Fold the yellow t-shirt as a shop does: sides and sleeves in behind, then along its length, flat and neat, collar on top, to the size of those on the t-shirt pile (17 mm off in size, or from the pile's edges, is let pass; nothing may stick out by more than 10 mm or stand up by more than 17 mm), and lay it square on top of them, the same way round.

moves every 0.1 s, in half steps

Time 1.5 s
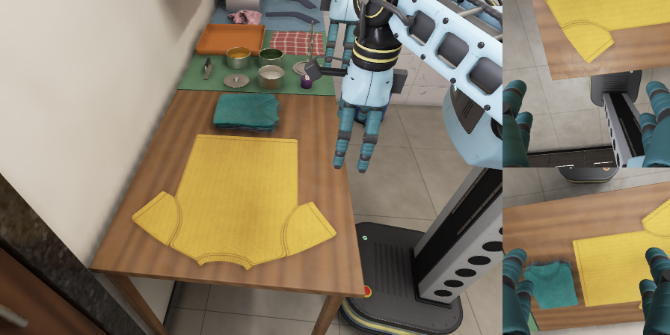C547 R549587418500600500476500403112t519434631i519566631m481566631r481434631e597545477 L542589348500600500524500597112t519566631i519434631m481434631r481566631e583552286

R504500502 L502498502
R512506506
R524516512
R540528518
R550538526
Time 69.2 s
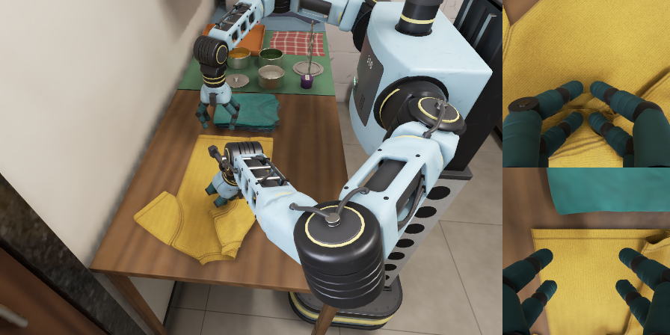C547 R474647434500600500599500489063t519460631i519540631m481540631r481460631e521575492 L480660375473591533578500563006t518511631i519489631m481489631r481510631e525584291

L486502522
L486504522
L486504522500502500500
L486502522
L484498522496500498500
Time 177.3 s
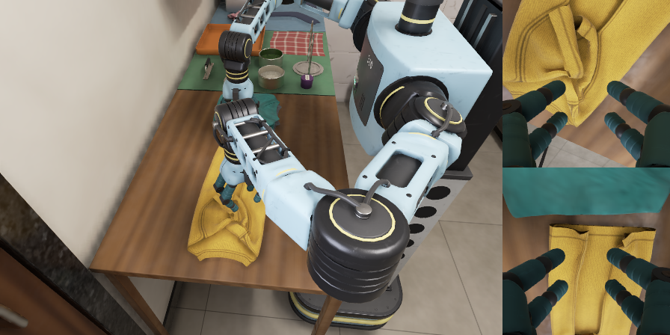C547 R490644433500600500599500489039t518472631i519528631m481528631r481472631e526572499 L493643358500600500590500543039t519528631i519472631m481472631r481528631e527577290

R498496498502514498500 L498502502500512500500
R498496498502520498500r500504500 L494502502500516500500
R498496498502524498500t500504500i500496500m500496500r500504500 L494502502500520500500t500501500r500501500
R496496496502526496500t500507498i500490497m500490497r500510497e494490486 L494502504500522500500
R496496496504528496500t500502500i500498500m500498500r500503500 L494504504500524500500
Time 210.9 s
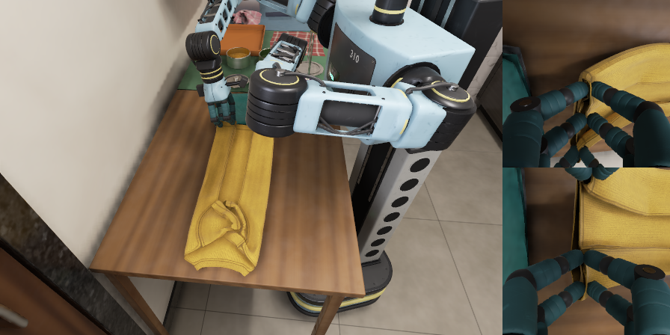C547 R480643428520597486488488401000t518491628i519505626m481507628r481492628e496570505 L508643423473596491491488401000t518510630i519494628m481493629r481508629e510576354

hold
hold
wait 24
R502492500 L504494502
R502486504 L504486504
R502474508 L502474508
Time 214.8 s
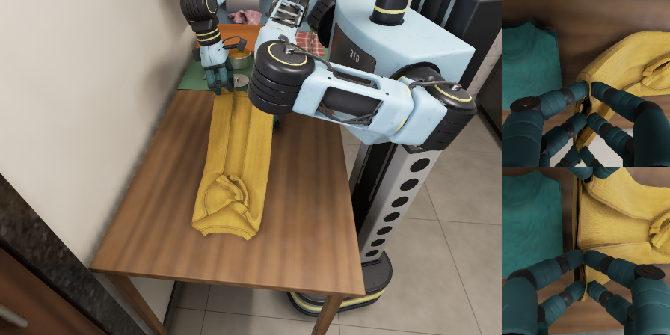C547 R480620438520598491489493401000t518491628i519505626m481507628r481492628e503563511 L508620433473596496490493401000t518510630i519494628m481493629r481508629e512568360

R500466514506500500500 L502466514506500500500
R502476510t500520489 L502476510
R502484506504498500500 L502484506504500500500
hold
L502496500
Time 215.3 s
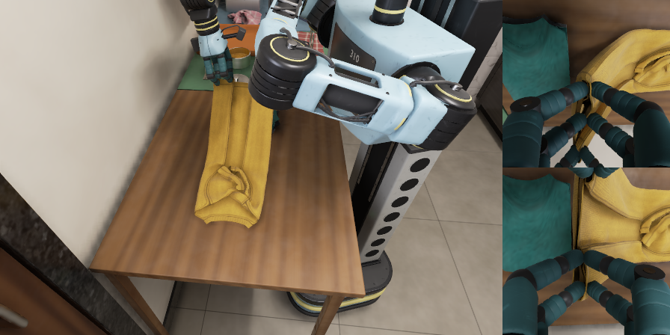C547 R480615440520598494489496401000t518491628i519505626m481507628r481492628e504562511 L508615436474596499490496401000t518510630i519494628m481493629r481508629e512567361

R502498498502500500500i500473482
hold
hold
Rt500521489
hold
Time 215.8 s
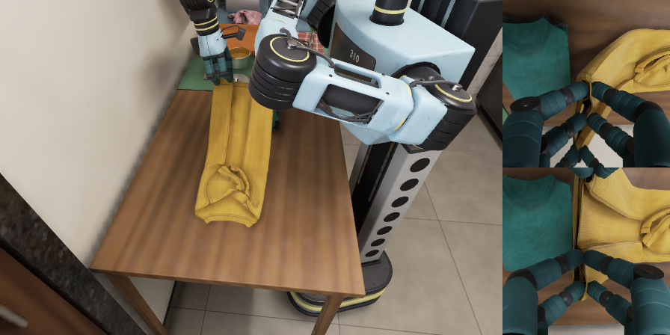C547 R480615440520598495489497401000t518491628i519505627m481507628r481492628e504562511 L508615436474596499490496401000t518510630i519494628m481493629r481508629e512567361

hold
Rt500521488i500473481m500469478r500531478
hold
hold
hold
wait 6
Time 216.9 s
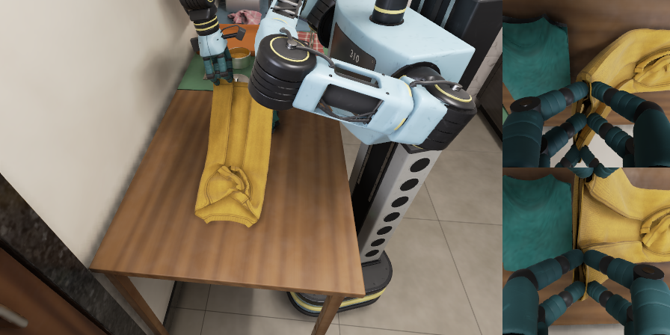C547 R480615440520598495489497401000t518491628i519505627m481507628r481492628e504562511 L508615436474596499490496401000t518510630i519494628m481493629r481508629e512567361

B502504503
B509514512
R502498494 B516525521
Li500513494 B518529525
B514523520
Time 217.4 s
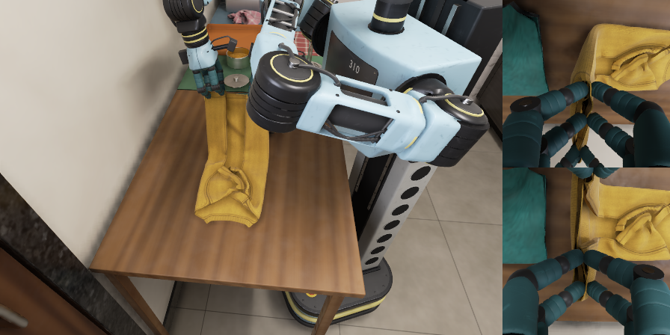C547 R474615421521598496496497400000t518491628i519505627m481507628r481492628e495562496 L502615418474596498496497400000t518510630i519494628m481493629r481508629e512567346

B506511509
hold
hold
hold
hold
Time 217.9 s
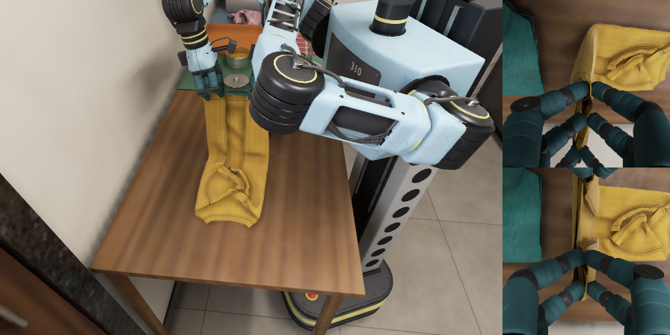C547 R475615421520598495496496400000t519491628i519505627m481507628r481492628e493562493 L503615419474596497497496400000t518510630i519494628m481493629r481508629e512567343

hold
hold
hold
hold
hold
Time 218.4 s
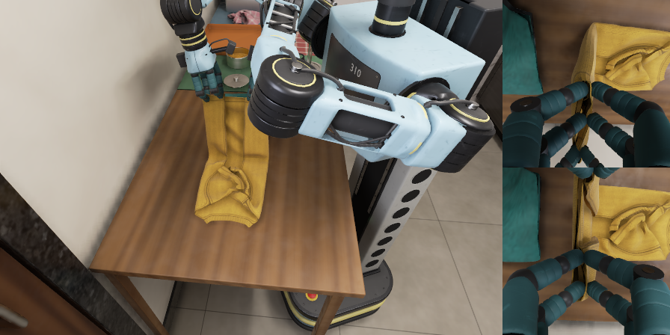C547 R474615420520598496496496400000t519491628i519505627m481507628r481492628e493562493 L503615418474596497497496400000t518510630i519494628m481493629r481508629e512567343

hold
hold
hold
hold
hold
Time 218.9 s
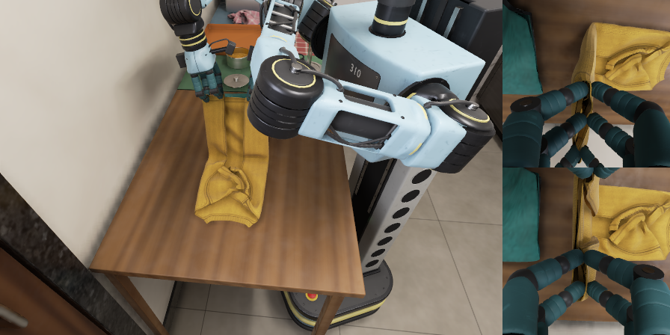C547 R474615420521598496496497400000t519491628i519505627m481507628r481492628e493562492 L503615418474596497497496400000t518510630i519494628m481493629r481508629e512567343

hold
hold
hold
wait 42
R502500494 L502500494502500500500
R502500488498502500500 L502500486506502500500
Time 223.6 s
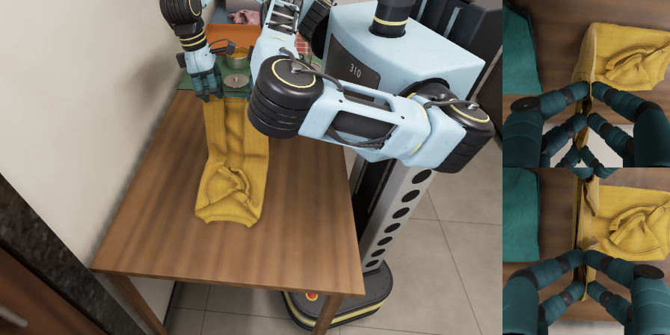C547 R474615420521598496496497400000t519491628i519505627m481507628r481492628e493562492 L503615417474596497497496400000t518510630i519494628m481493629r481508629e512567343

R502500478 L500500476
R500502468500502500500 L500500466504502500500
R500504460504502500500 L500502458504502498500
R498504454 L500504454
R498506448504502500500 L498508448504502500500
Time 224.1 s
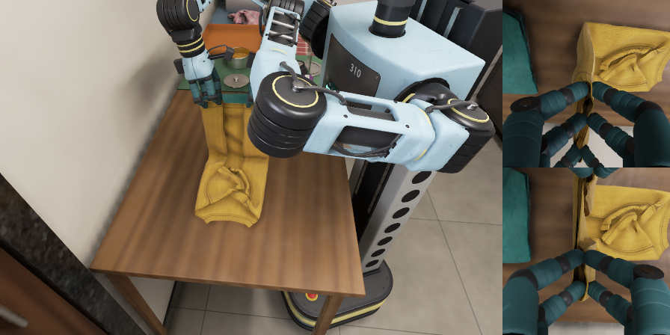C547 R474616413521598497495498400000t519491628i519505627m481507628r481492628e490561486 L502616410474597502495500400000t518510630i519494628m481493629r481508629e512569334

R498508446504502500500 L498510448504502500500
R500512446506502500500 L498512446504504500500
R500514448506502502500e482490440 L498514448504504498500
R500520450506502502500 L498520448504504498500
R498522450506502500500 L498524448504504500500
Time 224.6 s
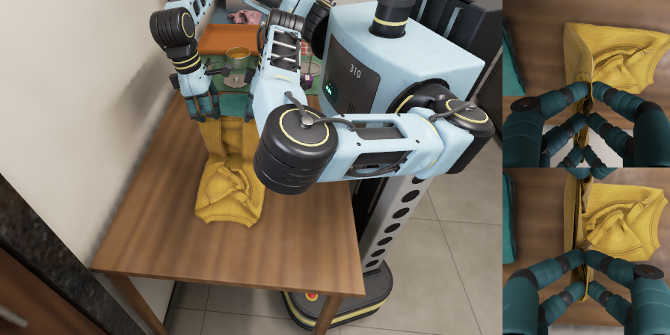C547 R473619402521598501493502400000t519491628i519505627m481507628r481492628e485559474 L501619399475597506493504400000t518510630i519494628m481493629r481508629e514573320

R498526450506502500500 L498526448504504500500
R498530450506502500500 L498530450504504500500
R498534450506502500500 L498534450504504498500
R498538452506504500500 L498538452504504500500
R498540452 L498540452504502500500
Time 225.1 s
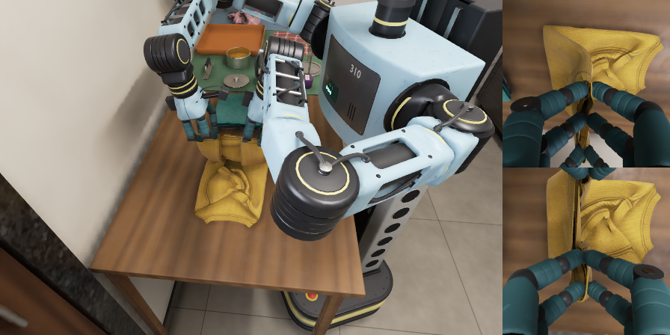C547 R472626391522597506492508401000t518491628i519505627m481507628r481492628e482561461 L500626388475596510489508401000t518510630i519494629m481493629r481508629e519579307

R498542452504502502500e492516438 L498542454504502500500
R498544454504502502500e494518438 L498542454504502498500
R498544454506500502500e496522436 L498544454504502500500
R498544456506500500500e498526438 L496544454506502500500
R498544456506500500500 L498544456
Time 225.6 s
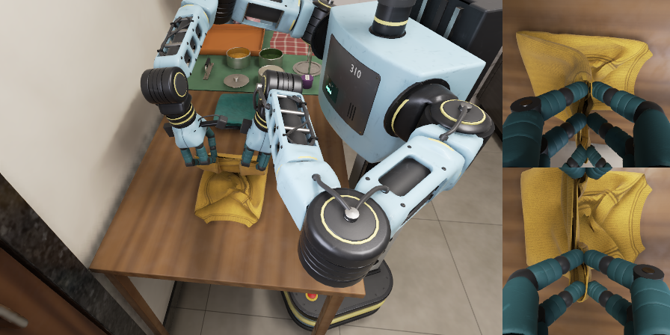C547 R471636381522597510491512401000t518491628i519505627m481507628r481492628e480566447 L499636378475596514488512401000t518510629i519494629m481493629r481508629e527585296

R498544458504500500500 L498544458506500500500
R498544458504500500500 L498544458
R496544460r500532478 L498544460504500500500
R496544460504500502500 L498544460504500498500
R498542462 L498542462
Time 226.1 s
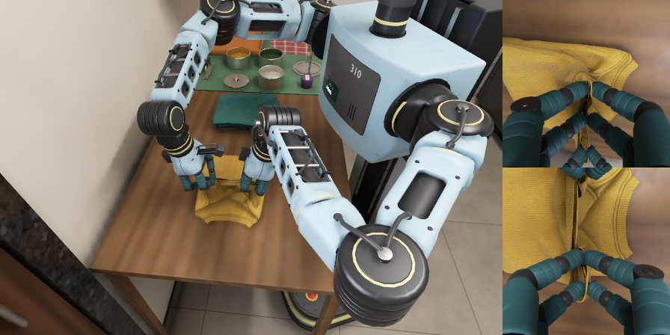C547 R470646371523596514491516402000t518491628i519505627m481507628r481492628e481573434 L498646369476595518487516402000t518510629i519494629m481493629r481508629e537591287

R500538466502498502500 L498538464504500500500
R500528474 L498530472
R500520482 L498520482
L500510492
R500504498
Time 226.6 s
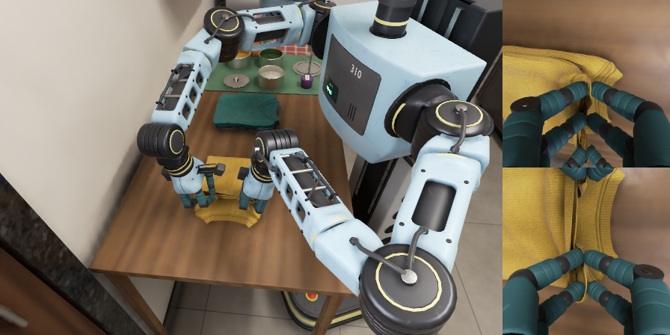C547 R469652366522596515492517402000t518491628i519505627m481507628r481492628e484579427 L497652363476595520487518402000t518510629i519494629m481493629r481508629e543593283

hold
hold
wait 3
R500500506 L500498506e494492502
hold
hold
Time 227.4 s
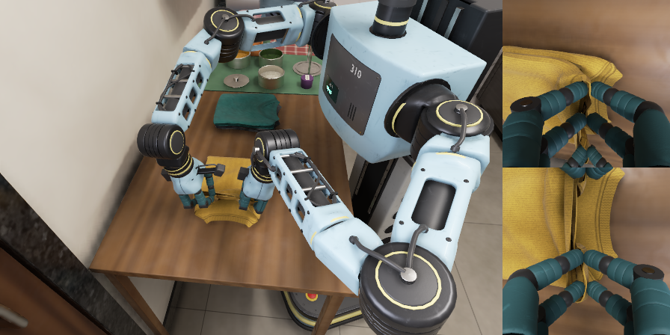C547 R469652366522596515492517402000t518491628i519505627m481507628r481492628e483579427 L497652363476595520487517402000t518510629i519494629m481493629r481508629e543593283

R502498504
hold
hold
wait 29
R500504498502500500500 L502504498
R500508494 L500508492502500500500
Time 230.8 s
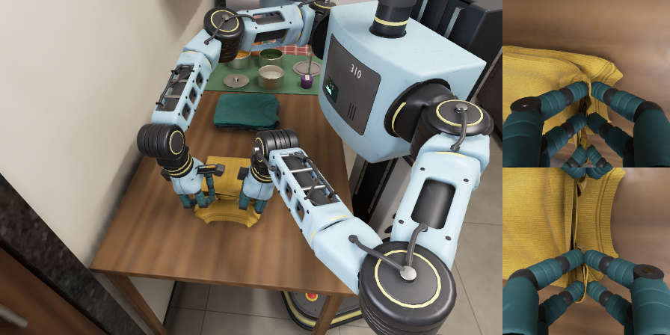C547 R469653366522596515492517402000t518491628i519505627m481507628r481492628e484579427 L497652363476595520487517402000t518510629i519494629m481493629r481508629e543593283

R500514488504500502500 L500514488
R502518484 L500518484504500500500
R500520482504500504500 L502520482504502502500
R500522480504500502500 L500522480504502502500
R500520480504500502500 L500520480504500502500
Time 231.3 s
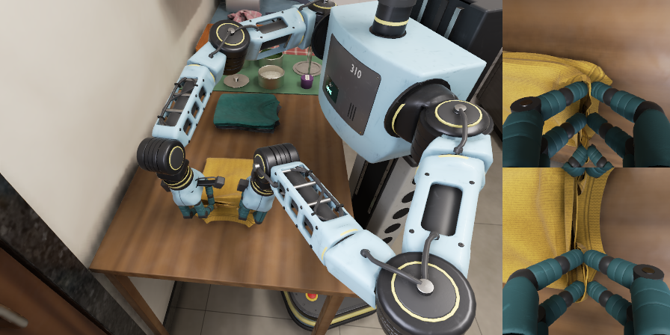C547 R469657361521596518491521403000t518491628i519505627m481507628r481492628e487583420 L497656359476594523487520403000t518510629i519494629m481493629r481508629e547594281

R500520482504500504500 L500520482
R502518486 L500516484502500500500
R502514490502498504500 L500514488502500500500
R502508494 Lt500490496
L500504498
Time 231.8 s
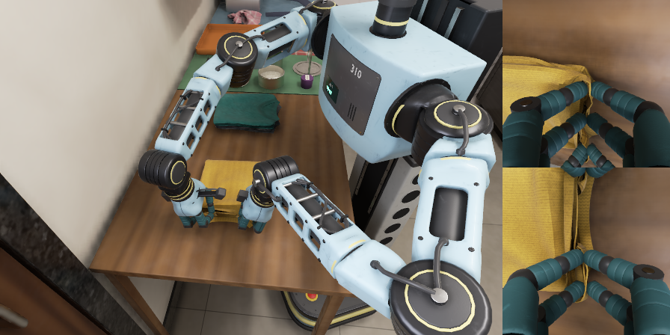C547 R468660358519596521492523403000t518491628i519505627m481507628r481492628e491588414 L497660356475594525487522403000t518510629i519494629m481493629r481508629e551595279

hold
hold
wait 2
R502500500t500517492i500478487m500475485r500526484 L502500500t500491496i500512494m500513493r500486493
R500500498t500514494i500483491m500479489r500522488 L502500496t500498499i500503499m500504498r500496498
R500500494498500500500t500509496i500489495m500486493r500515492 L500500494t500505501i500492502m500493501r500506501
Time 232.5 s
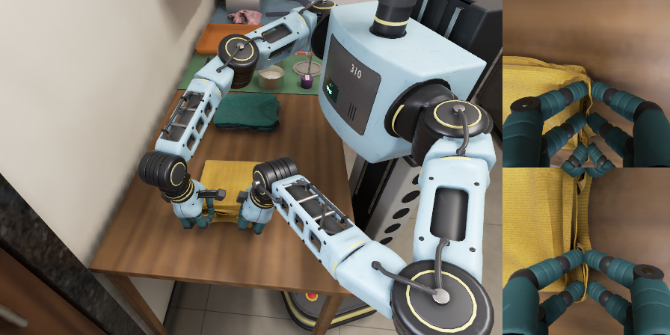C547 R468661358519596520492522403000t518491629i519506627m481507628r481491629e492588413 L496660355475594525487522403001t518510630i519493629m481493629r481508629e552595279

R500500494496500500500t500498500i500503501m500501500r500501499 L500500492496500502500t500508501i500488502m500489501r500510501
R500498494494502500500t500490502i500513503m500512502r500490502 L500500494494500502500t500511501i500485502m500485502r500514502
R500498496494502500500t500489502i500515504m500514503r500488502 L500500494494500502500t500507501i500490501m500490501r500509501
R500500494492502502500t500490502m500513502r500488502 L500500494492500500500m500495501
R502500492490500502500t500496501i500507502m500506501r500494501 L500500490490498500500i500499500m500499500r500501500
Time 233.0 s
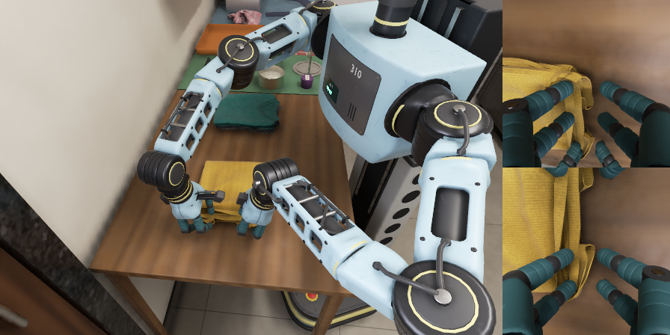C547 R468661356519597516491518402023t518480631i519519631m481520631r481480631e492589413 L496660353475594521487518403024t518520631i519480631m481480631r481520631e552595279

R502500488488500502500i500502500 L500500488488498500500
R500500486488500502500 L500500486488498502500
R500500486488502502500 L500500486488498502500
R500500488488502500500 L500498486490498502500
R500494492490500500500e496494504 L500494490490498502500
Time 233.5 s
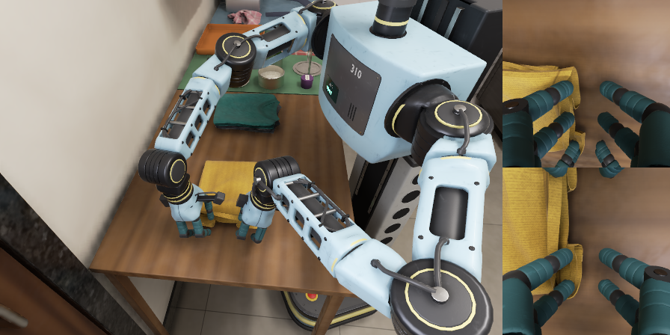C547 R468661352518598508490510401024t518480631i519520631m481521631r481479631e490588415 L496660349474596513488510401024t518521631i519480631m481480631r481520631e551594279

R500488496492500500500e496486504 L500488494492500500500
R502470502492500502500 L500472500492500500500
R502454506490502502500 L502456506490498500500
R502444516488502502500 L502444516488498502500
R504440522490502500500 L504442522488498502500
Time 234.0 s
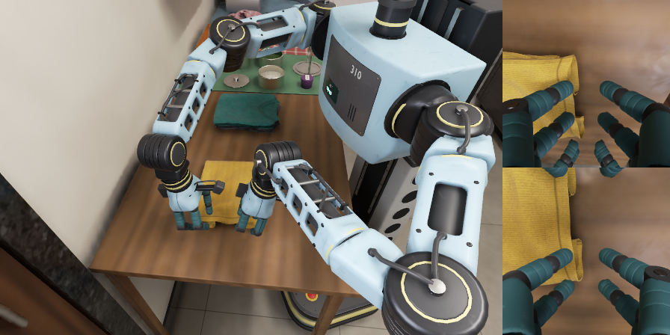C547 R468653352517599501489502401024t518480631i519520631m481521631r481479631e487582420 L496653350473596506489503401024t518521631i519480631m481480631r481520631e548592280

R504446522492500500500 L504446522
R504456518 L504458518e478474512
R504474512 L502474512e486482508
hold
R502496504
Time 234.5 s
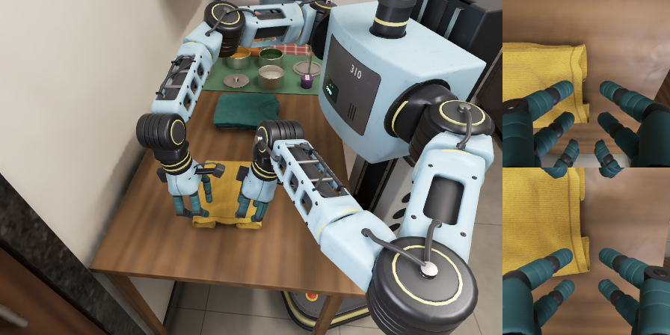C547 R468646355517599498489500401024t518480631i519520631m481521631r481479631e484576427 L496646352472596503489500401024t518521631i519480631m481480631r481520631e544588282

hold
hold
B500500499
B499499492
B498497479
B497494463
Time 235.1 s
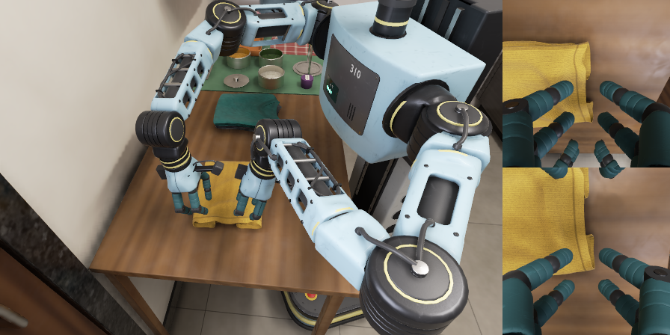C547 R467646358517599498487500401024t518480631i519520631m481521631r481479631e485576430 L495646355472596504486501401024t518521631i519480631m481480631r481520631e541588284

B495492450
B494491440
B493490433
B493490430
B493490431
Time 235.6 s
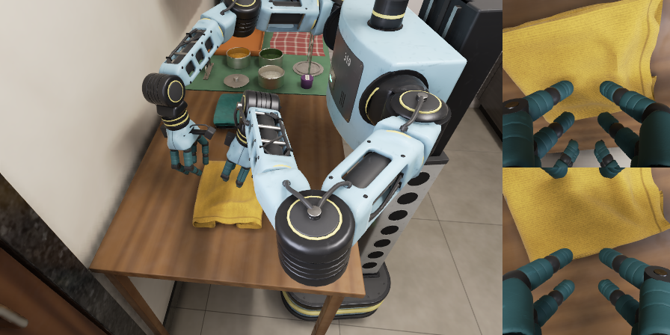C547 R462646391516599494464500407024t518480631i519520631m481521631r481479631e496576457 L488646381474596510464500407024t518521631i519480631m481480631r481520631e517588301

B493490434
B494491441
B496493452
B497495466
B498497481
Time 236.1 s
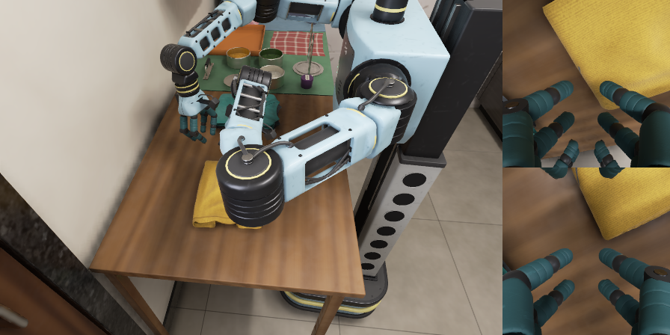C547 R464646420514598490446500416024t518480631i519520631m481521631r481479631e510576477 L488646405477596515446500416024t518521631i519480631m481480631r481520631e499588321

hold
hold
hold
hold
hold
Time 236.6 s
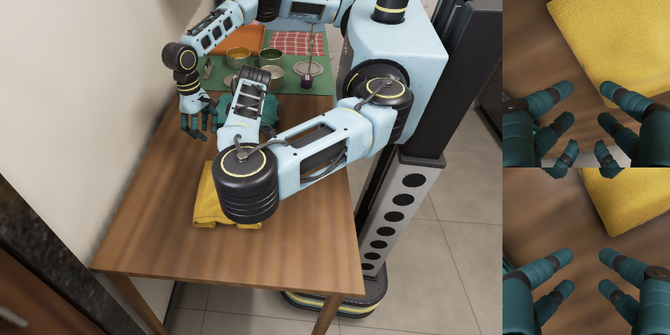C547 R464646421514599491445500416024t518480631i519520631m481521631r481479631e511576478 L488646406477596516445500416024t518521631i519480631m481480631r481520631e499588322

R506500500496496502500t500495500i500505500m500505500r500495500 L506500504496496500500t500505500i500495500m500495500r500505500
R508502498494492504500t500492500i500508500m500507500r500492500 L510502504494492502500t500508500i500492500m500492500r500508500
R510504496492490504500m500507500r500493500 L516504506490486502500t500507500
R512504494490488506500 L520504508488484502500
R514504492488484506500 L520506508486482500500
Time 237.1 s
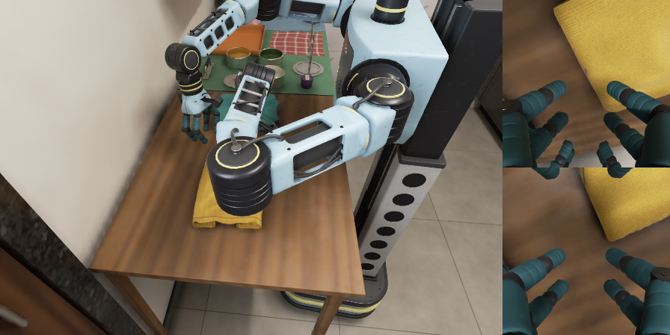C547 R465647420513598487450495413039t518472631i519527631m481527631r481473631e511576481 L490647407475596509451496413039t518528631i519473631m481473631r481527631e496588326

R516506492486482506500 L522506508484480500500
R516508490486482508500 L524508510484478500500
R516508490484480508500 L526508510482476502500
R516508488484480508500 L526508510482476502500
R516508490484480508500 L528508510480476502500
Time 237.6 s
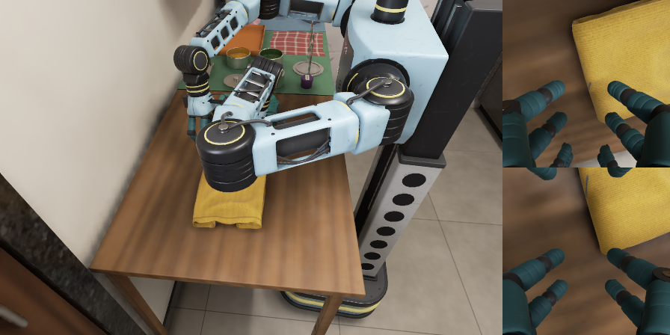C547 R468649418509597478464483408040t518472631i519528631m481528631r481472631e511577486 L494648408475597493466484407040t518528631i519472631m481472631r481528631e491589338

R516508488484480508500 L526508510482476502500
R516508490484480508500 L526508510482476502500e486492564
R518508488484480508500 L524508508482476500500e488476560
R516508490486480508500 L524508508482478500500e490470560
R514506490486482508500 L522508508484480500500e494474552
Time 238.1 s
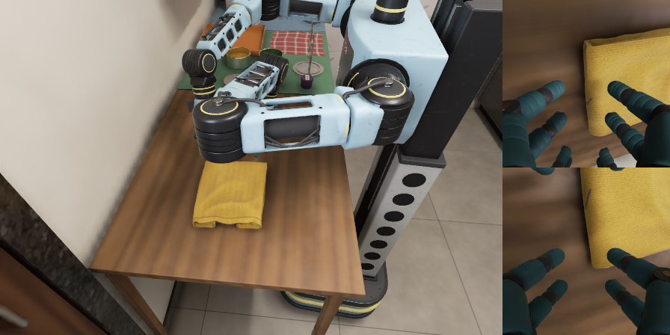C547 R471651415507595468479470407040t518472631i519528631m481528631r481472631e512580491 L499650409477594475484471406040t518528631i519472631m481472631r481528631e488586352

R512506492488484506500 L520506506486482502500e498484550
R512506492490488506500 L518506506488484502500e498484540
R510504494492490504500 L516504504490486500500e500490532
R506502496494492504500 Le500488518
L506502500498496500500
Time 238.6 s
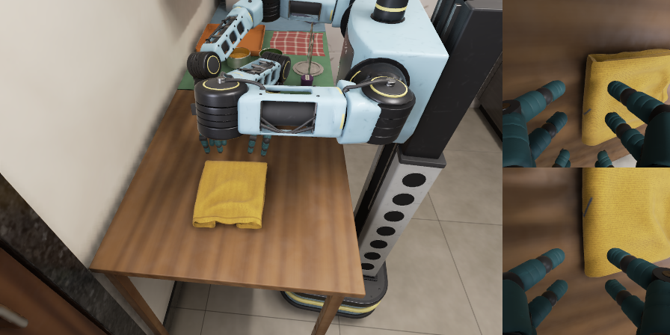C547 R473652413507592462490463408040t518472631i519528631m481528631r481472631e513582494 L503652410480591464495463407040t518528631i519472631m481472631r481528631e487583361

L502500500
R504500500500500500500
R502498500
R502500500t500501500i500499500m500499500r500501500 L502500500t500499500i500501500m500501500r500499500
R502504498500504500500t500506499i500493499m500492499r500508499 L500506494500502500500t500494499i500508499m500508499r500492499
R502512494t500504500i500496500m500496500r500504500 L500514488500504500500t500496500i500504500m500504500r500496500
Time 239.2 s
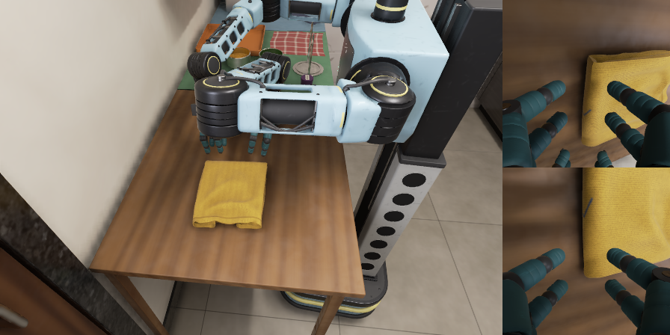C547 R473652413507592462490463408038t518473631i519527631m481527631r481473631e513582494 L503652410480591464495463407037t518527631i519473631m481473631r481527631e487583361

R502522490500504500500t500509498i500488497m500487497r500513497 L498524484t500491498i500513497m500513497r500487497
R500530486t500501500i500499500m500499500r500501500 L498530484t500500501i500500501m500500501r500500501
R500532486t500504499i500494499m500493499r500506499 L500532486t500496499i500507499m500507499r500493499
R500530488t500498501i500503502m500504502r500496502 L502530488t500502501i500496501m500496501r500504501
R502526490m500503501r500497501e496510484 L502526490
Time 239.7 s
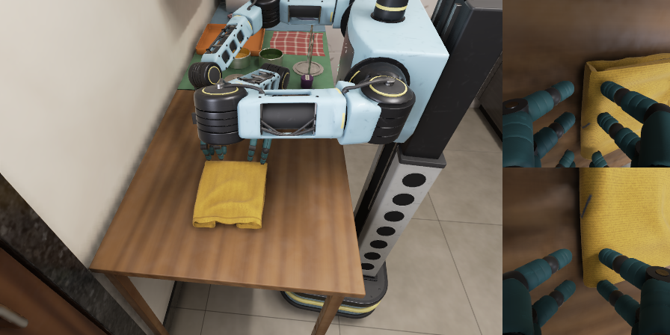C547 R473659410507592462488463408024t518479630i519519630m481519630r481481630e512586491 L502658407479591464494462408024t518521631i519481630m481481630r481519630e487585359

R502520494r500496501 L502520494
R502512494 L500514494
R502506492t500501500i500498500m500499500r500501500 L500508492t500499500i500500501m500500501r500500501
R500504488i500499500m500499500r500501500 L500504488t500495499i500506499m500507499r500493499
R500502484r500501500 L502502484t500490497i500515496m500515496r500485496
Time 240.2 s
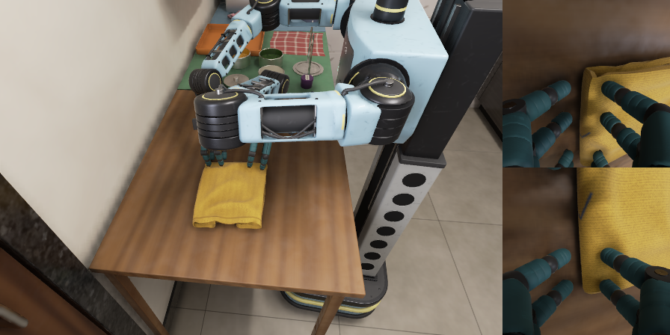C547 R472662408506592462488463408027t518478631i519521631m481522631r481478631e511587489 L502662405479591464494463408027t518521631i519478631m481478631r481522631e487587358

R500502484t500505499i500492498m500493498r500507498 L500502484t500483493i500526489m500526489r500474489
R500502484t500503500i500498500m500498500r500503500 L500502484t500483494i500525489m500525489r500475489
R500502484t500506498i500490497m500490497r500510497 L500502484t500491497i500513495m500513495r500487495
R500500486t500499501i500501501m500501501r500499501 L500500486t500496500i500505499m500505499r500495499
R502500490t500499501i500502501 L500500490t500498500i500502500m500502500r500498500
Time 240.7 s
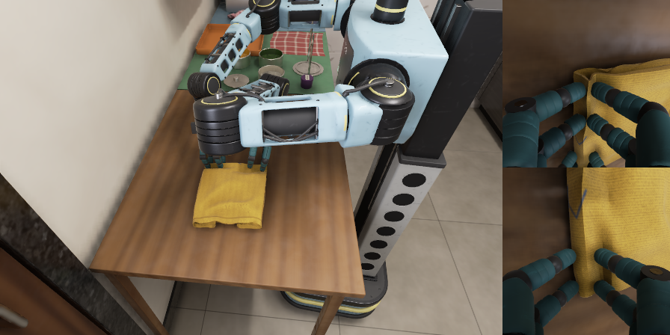C547 R472662405506592462488463408015t518483630i519515630m481515629r481485629e511588485 L502662402479591465493463407003t518511628i519492627m481492627r481508628e487587354

Rt500498501 Lt500499501i500500501m500500501r500500501
L502500498t500500501i500499501m500498501r500501501
Lt500500501i500498502m500497502r500502502
Lr500502502
Li500498501m500497501r500503501
Lm500498501
Li500499501
Lt500500501i500499501
Lt500501501m500499501r500501501
hold
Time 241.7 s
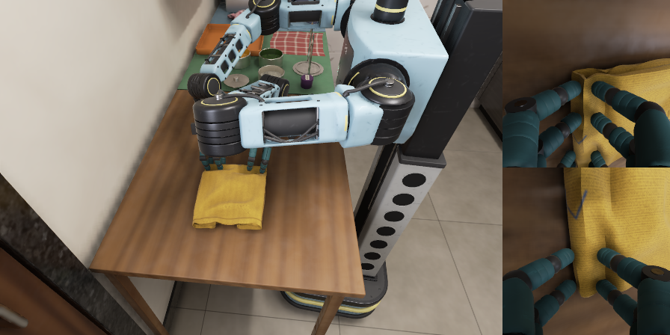C547 R472662404506592462488463408021t518481631i519518631m481518631r481481631e511588485 L502662401479591465494463407009t518513631i519487631m481487631r481513631e488587353

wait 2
L502496500t500499500
L502490500t500501500i500498500m500499500r500501500
L502490502t500506500i500494500m500495500r500505500
L502492502t500509500i500492500m500492500r500508500
L502498504i500493500
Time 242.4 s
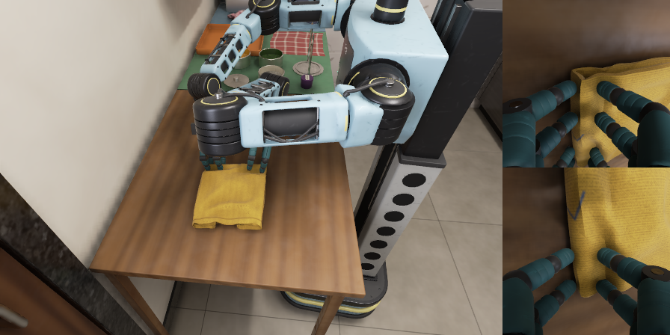C547 R472662404506592462488463408021t518481631i519518631m481518631r481481631e511588485 L502661401479591465494463407021t518519631i519482631m481482631r481518631e488586353

L502504502
L502508502
L502510500t500499500i500501500m500501500r500499500
Lt500493498i500511497m500511497r500489497
Ri500499500 L500504496t500495500i500504500m500504500r500496500
